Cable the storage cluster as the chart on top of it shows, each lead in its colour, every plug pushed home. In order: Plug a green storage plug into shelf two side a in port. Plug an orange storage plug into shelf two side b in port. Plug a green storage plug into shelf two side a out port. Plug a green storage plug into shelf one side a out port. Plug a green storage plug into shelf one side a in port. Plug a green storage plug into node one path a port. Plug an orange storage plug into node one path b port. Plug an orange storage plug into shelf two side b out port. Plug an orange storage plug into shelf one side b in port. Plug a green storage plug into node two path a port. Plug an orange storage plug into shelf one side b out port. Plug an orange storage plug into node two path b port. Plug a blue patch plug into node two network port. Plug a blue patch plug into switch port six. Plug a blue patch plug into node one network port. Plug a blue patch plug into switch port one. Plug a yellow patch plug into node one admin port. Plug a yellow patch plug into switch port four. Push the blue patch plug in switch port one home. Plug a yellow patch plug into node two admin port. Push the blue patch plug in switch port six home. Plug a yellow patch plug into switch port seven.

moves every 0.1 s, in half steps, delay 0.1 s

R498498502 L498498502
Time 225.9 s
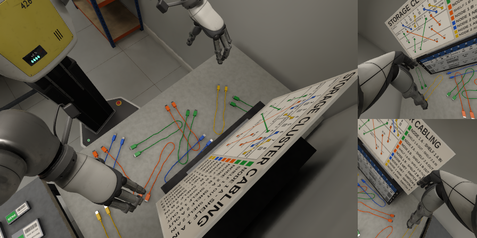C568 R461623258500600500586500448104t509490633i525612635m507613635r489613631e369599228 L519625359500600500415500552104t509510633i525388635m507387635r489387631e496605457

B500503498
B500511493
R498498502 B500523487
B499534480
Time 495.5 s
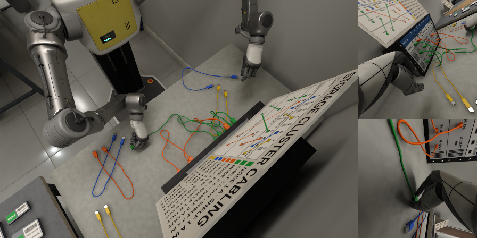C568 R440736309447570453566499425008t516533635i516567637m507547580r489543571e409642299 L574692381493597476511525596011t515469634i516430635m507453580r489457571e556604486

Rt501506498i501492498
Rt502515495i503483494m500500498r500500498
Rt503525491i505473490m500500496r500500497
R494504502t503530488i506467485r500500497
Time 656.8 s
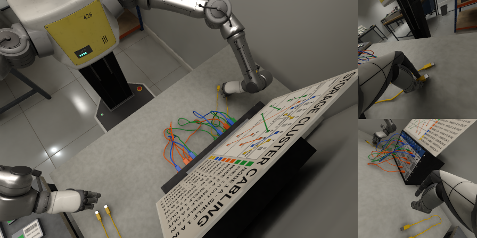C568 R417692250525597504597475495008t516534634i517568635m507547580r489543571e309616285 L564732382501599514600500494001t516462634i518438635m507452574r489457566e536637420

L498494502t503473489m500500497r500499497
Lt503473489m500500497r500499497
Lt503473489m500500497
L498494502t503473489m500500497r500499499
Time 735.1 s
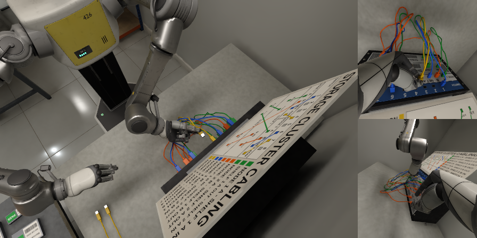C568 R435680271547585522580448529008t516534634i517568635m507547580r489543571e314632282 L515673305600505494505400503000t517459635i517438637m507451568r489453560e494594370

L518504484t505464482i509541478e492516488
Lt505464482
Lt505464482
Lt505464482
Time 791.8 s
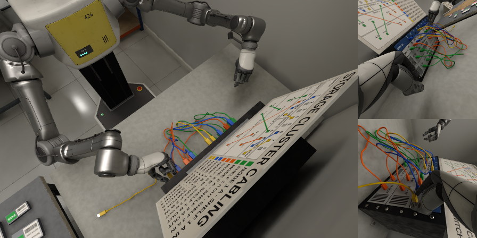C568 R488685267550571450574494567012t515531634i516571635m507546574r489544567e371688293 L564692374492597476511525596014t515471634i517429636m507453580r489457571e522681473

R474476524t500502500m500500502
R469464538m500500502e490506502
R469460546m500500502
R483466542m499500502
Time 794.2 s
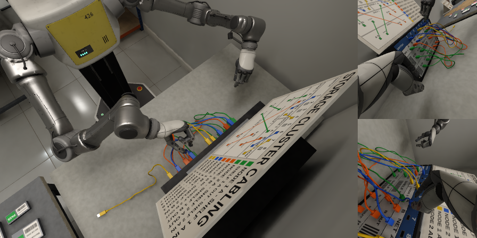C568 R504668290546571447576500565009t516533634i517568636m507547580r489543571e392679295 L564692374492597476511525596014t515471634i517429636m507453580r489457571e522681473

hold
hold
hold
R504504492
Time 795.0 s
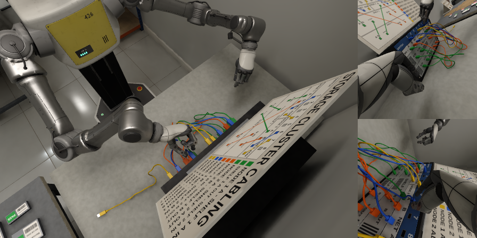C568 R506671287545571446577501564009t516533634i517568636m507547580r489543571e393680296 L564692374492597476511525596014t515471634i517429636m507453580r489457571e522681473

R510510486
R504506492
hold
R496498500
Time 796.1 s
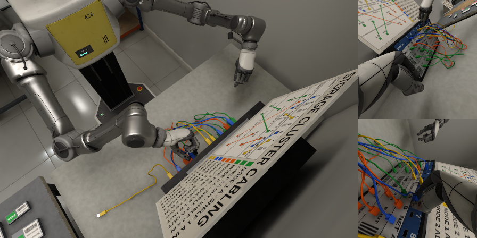C568 R508673284546571446577500564005t516535634i517565636m507547580r489543571e393680296 L564692374492597476511525596014t515471634i517429636m507453580r489457571e522681473

Rt501505499i501493498
Rt502518493i503480492m500500497r500501498
Rt504530486i506469484r500500497
Rt504534484i507466482m500500496r500500497
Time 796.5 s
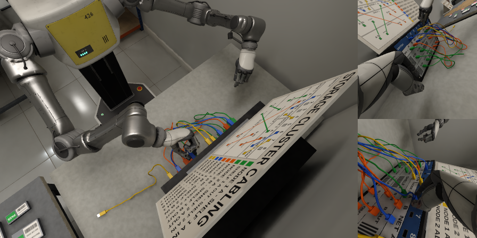C568 R508673284546571446577500564002t516538634i517563636m507547580r489543571e393680296 L564692374492597476511525596014t515471634i517429636m507453580r489457571e522681473

Rt504534484i507466482m500500497r500500497
Rt504534484m500500497r500500497
R496498500t504534484m500500497r500500497
Rt504533484m500500497r500500497
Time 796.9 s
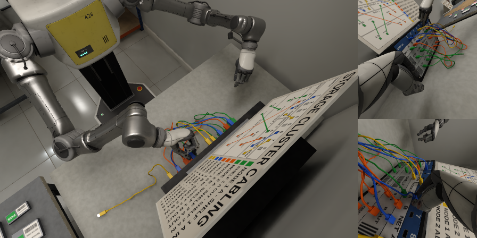C568 R508673284546571446576500564000t517538634i517562635m507548575r489544566e393680296 L564692374492597476511525596014t515471634i517429636m507453580r489457571e522681473

Rt504533484m500500497r500501497
R498498498t504533484m500500497r500501497
R500498496t504533484m500500497
R504498492t504533484m500500497r500501498
R506498488t504533484m500500497
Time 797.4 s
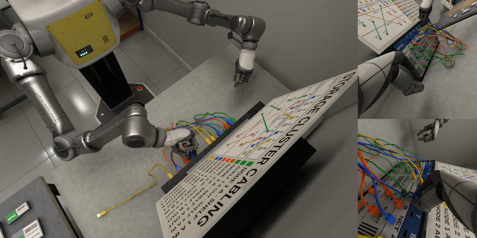C568 R509673284546571446576500565000t517539634i517562636m507548571r489545562e393680296 L564692374492597476511525596014t515471634i517429636m507453580r489457571e522681473

R506498488t504533484m500501498r500501499
R506498488t504533485r500501499
Rt504533485
Rt504533485
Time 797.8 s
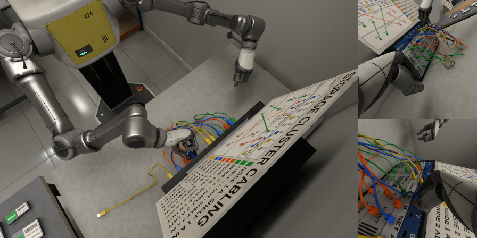C568 R509673284546571446576500565000t517539634i517562635m507549568r489546561e394679296 L564692374492597476511525596014t515471634i517429636m507453580r489457571e522681472

Rt504533485
R502498492t504533485
R498498500t504533485
R496498504t504533485
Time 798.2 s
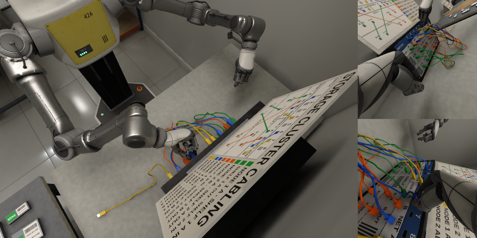C568 R509673284546571446577500564001t517539634i517562635m507549568r489546560e393679296 L564692374492597476511525596014t515471634i517429636m507453580r489457571e522681472

Rt504533484
Rt504533484
Rt504533484
Rt504533484
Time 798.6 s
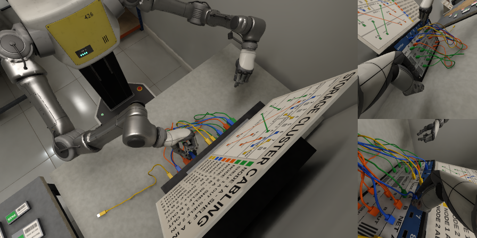C568 R509673284546571446577500564001t517538634i517562635m507549568r489546560e393680296 L564692374492597476511525596014t515471634i517429636m507453580r489457571e522681473

Rt504533484
Rt503526490i505474488
Rt501509497i502491497
Rt500499500i500501500
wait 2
Rt500500499i500501500
Rt500498500i500503500
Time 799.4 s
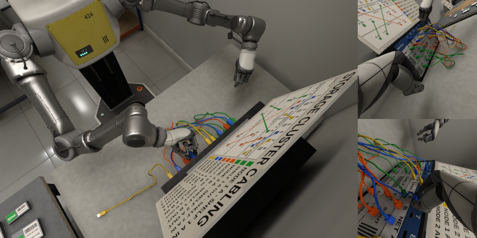C568 R509673284546571446577500564005t516536634i517564636m507549568r489546560e393680296 L564692374492597476511525596014t515471634i517429636m507453580r489457571e522681473

Rt499497499i499504499
Rt499497500
Rt500499500m500499502r500499502
R494496502m500501504r500499505
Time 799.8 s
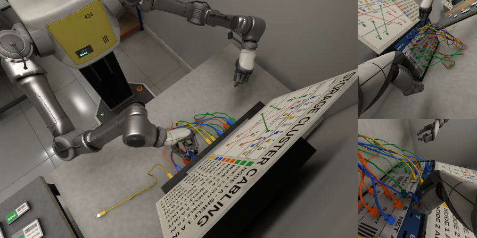C568 R509673285546571446577500564009t516533633i517567635m507549568r489546560e393679296 L564692374492597476511525596014t515471634i517429636m507453580r489457571e522681473

R486488512i500500501m500500505r500499506
R476478524m500499504r500499506e498506504
R464470531500502500500m500498507r500499506
R456470529500508500500m500498505r500499505
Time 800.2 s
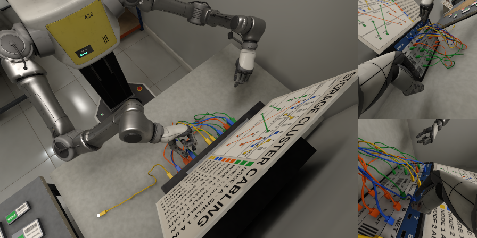C568 R506670288546570446577500564009t516533634i517568636m507548573r489545567e393680296 L564692374492597476511525596014t515471634i517429636m507453580r489457571e522681473

R444484505500520500500m500499504r500499503
R434504479500532500500m500500502
R421520455500546500500m500500502
R413530441500554500500
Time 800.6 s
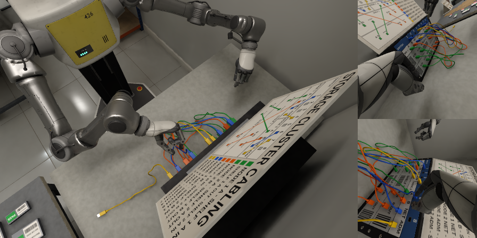C568 R493669287536570438587500550008t516533634i517568636m507546578r489543571e388684296 L564692374492597476511525596014t515471634i517429636m507453580r489457571e522681473

R409540437500558500500m499501501
R411546437500558502500
R413554439500556502500e462544523
R415562439500554502500
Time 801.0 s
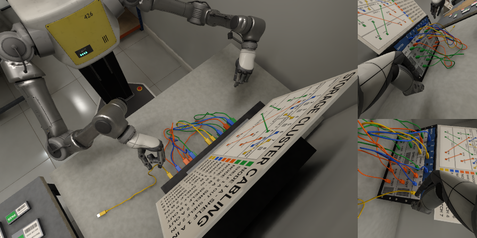C568 R473678273508571430599499510008t516533634i517568636m506547580r489543571e378692299 L564692374492597476511525596014t515471634i517429636m507453580r489457571e522681473

R417568439498554500500
R417570439498552500500
R417572439500552502500
R417572439500552502500
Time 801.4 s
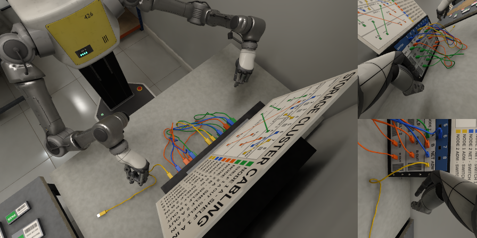C568 R454692260481571432596499472008t516533634i517568636m506547580r489543571e369701304 L564692374492597476511525596014t515471634i517429636m507453580r489457571e522681473

R419572439498552502500
R419572439498552502500
R417570439498552500500
R417570439500550500500
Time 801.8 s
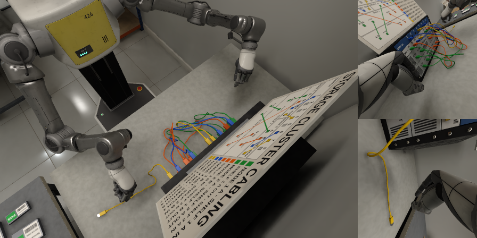C568 R436708248457571445579500438008t516533634i517568636m506547580r489543571e363707309 L564692374492597476511525596014t515471634i517429636m507453580r489457571e522681473

R423562441500548502500
R431552449498542502500e498498498
R447536461498530500500
R464522475500520500500
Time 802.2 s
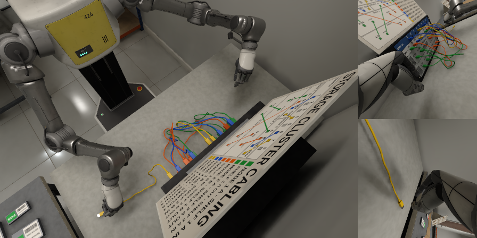C568 R421720237441571462554500416008t516533634i517568636m506547580r489543571e361709311 L564692374492597476511525596014t515471634i517429636m507453580r489457571e522681473

R482510488500510500500
hold
R498498500
hold
R496502498t500498501i500502500
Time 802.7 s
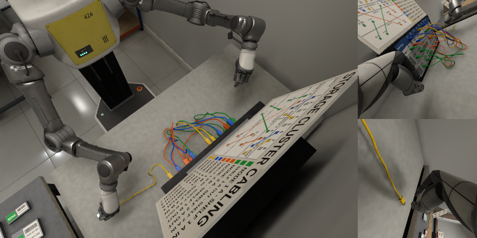C568 R417722235439571466549500413008t516533634i517568636m506547580r489543571e361708311 L564692374492597476511525596014t515471634i517429636m507453580r489457571e522681473

R490516494500502500500t499496501i499504500
R482532490500504500500t499496500
R476548488500504500500
R476554486
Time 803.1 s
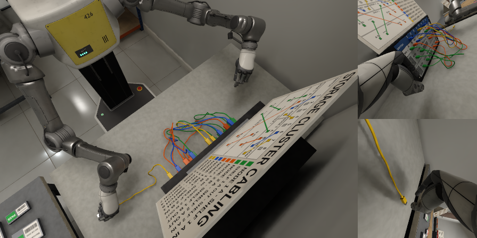C568 R416726234438571467547500412013t515530635i516570636m506547580r489543571e360709311 L564692374492597476511525596014t515471634i517429636m507453580r489457571e522681473

R484548490498502500500
R492536496
R496518500500500500500
R498504502
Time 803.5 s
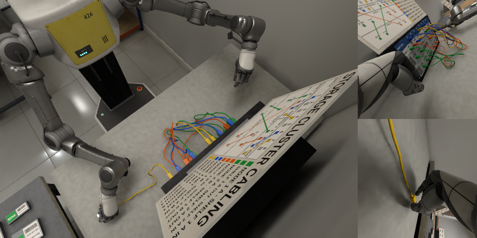C568 R413736231437570467546500411014t515529634i516571636m506548580r489543571e358711313 L564692374492597476511525596014t515471634i517429636m507453580r489457571e522681473

hold
Ri500501499
Rt500502500i500497499
Rt501505501i502494500
Rt501504500i501496500
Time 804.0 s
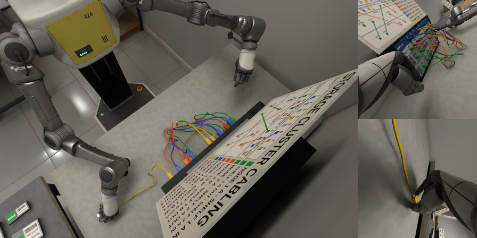C568 R413737231437570467546499411014t515530634i516571636m506547580r489543571e358711314 L564692374492597476511525596014t515471634i517429636m507453580r489457571e522681473

Rt501505500i501494500
Rt501506500i501492500
Rt501504500i501492499
Rt501505500i501490499
